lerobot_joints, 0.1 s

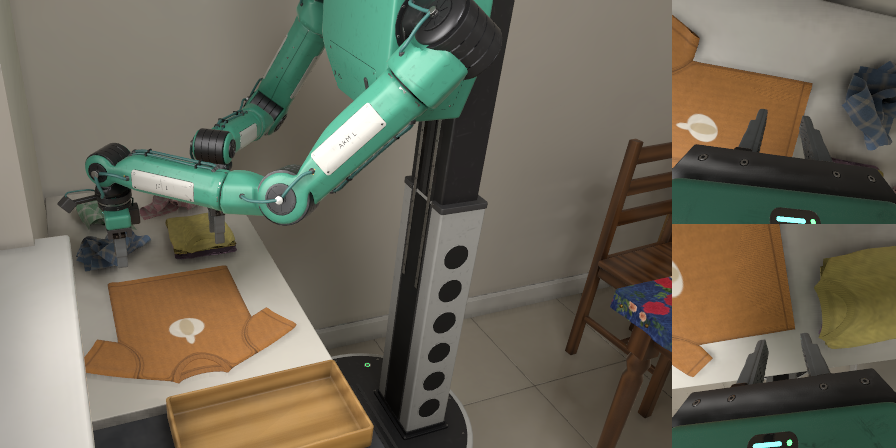R joints 17 25 -53 111 30 -100 57, 400 -102 889, -1 0 -100, 1 -100 0, 42. L joints 37 -12 -39 56 15 -92 39, 611 -74 882, -1 0 -100, 0 -100 0, 42. Torso joints 840. Base. Camera 681 1152 1633, -36 -79 -49, -92 38 7
{"right_j1.pos": 17.5, "right_j2.pos": 25.2, "right_j3.pos": -53.4, "right_j4.pos": 111.1, "right_j5.pos": 29.5, "right_j6.pos": -99.8, "right_j7.pos": 57.3, "right_grip.pos": 38, "left_j1.pos": 37.2, "left_j2.pos": -11.9, "left_j3.pos": -39.3, "left_j4.pos": 55.6, "left_j5.pos": 14.8, "left_j6.pos": -92.1, "left_j7.pos": 38.9, "left_grip.pos": 38, "t1.pos": 840.0, "forward.pos": 0.0, "left.pos": 0.0, "turn_left.pos": 0.0}

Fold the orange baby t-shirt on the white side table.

{"right_j1.pos": 17.7, "right_j2.pos": 23.4, "right_j3.pos": -54.4, "right_j4.pos": 108.7, "right_j5.pos": 28.3, "right_j6.pos": -98.8, "right_j7.pos": 57.3, "right_grip.pos": 38, "left_j1.pos": 38.6, "left_j2.pos": -13.6, "left_j3.pos": -39.3, "left_j4.pos": 51.3, "left_j5.pos": 14.5, "left_j6.pos": -89.5, "left_j7.pos": 38.9, "left_grip.pos": 38, "t1.pos": 840.1, "forward.pos": 0.0, "left.pos": 0.1, "turn_left.pos": 0.0}
